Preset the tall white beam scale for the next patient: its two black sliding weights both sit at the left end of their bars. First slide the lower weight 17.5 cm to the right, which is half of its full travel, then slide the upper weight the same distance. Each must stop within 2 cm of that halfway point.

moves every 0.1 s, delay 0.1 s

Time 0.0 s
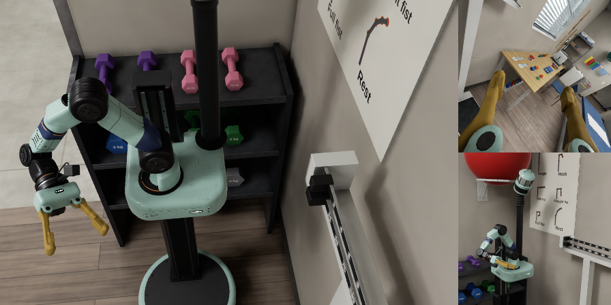C551 R427701354554522419428462442100e432654410

hold
R503498499501499501500
R509496498503498503500
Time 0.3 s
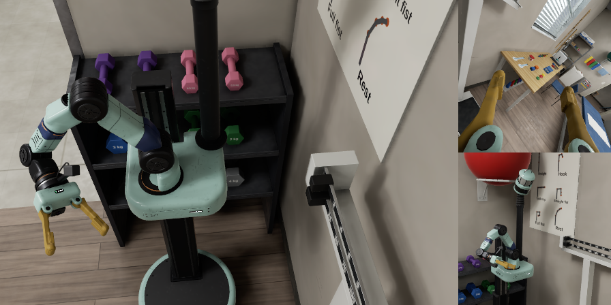C551 R427701354554522419428462441100e433654410

R518493496506496505500
R527490495509493507500
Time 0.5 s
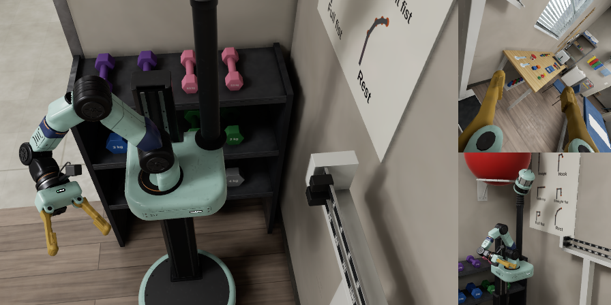C551 R431699353555528422431462438100e437651410

R535488495511491508500
R540488495512490509500
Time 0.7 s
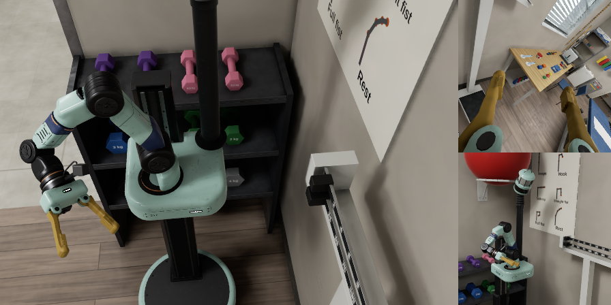C551 R438697352558538428438463431100e445649410

R544489496512489509500
R547489497511489509500
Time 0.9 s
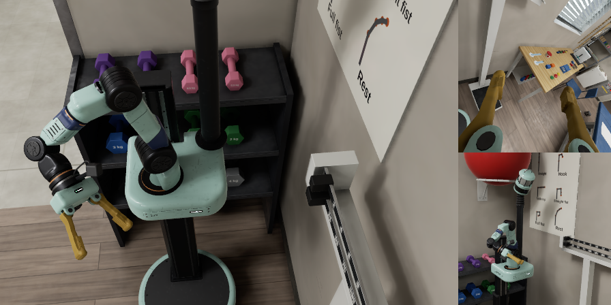C551 R448695351560548436446466423100e453647412

R549489499511489508500
R550488501510489508500
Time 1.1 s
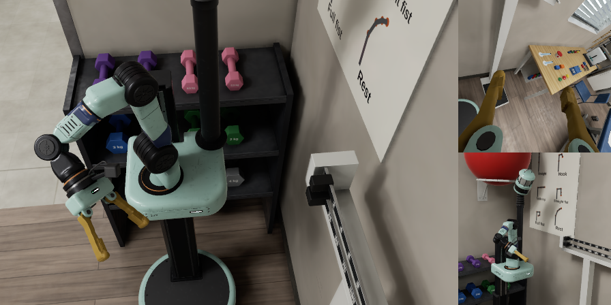C551 R458692350561558446454470416100e459647416

R551487503509488507500
R551487504508489506500
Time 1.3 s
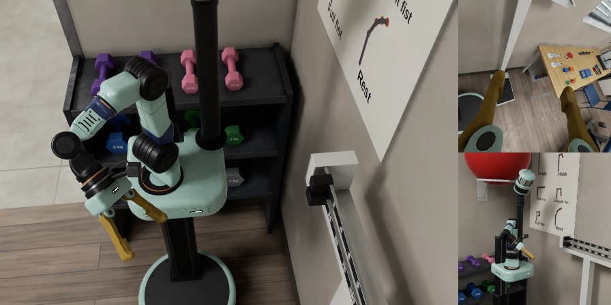C551 R469690351561565455463473411100e462647419

R551486505507490505500
R551485506506490504500
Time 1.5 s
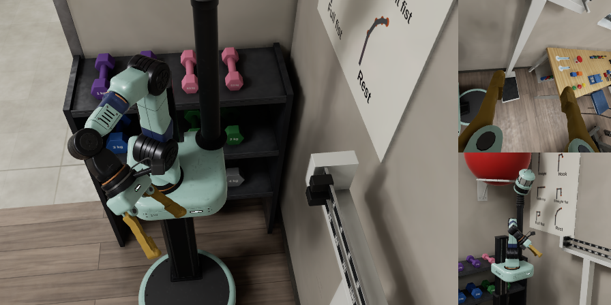C551 R480687352561571463471477407100e461647422

R551485508505490503500
R551485509504490503500
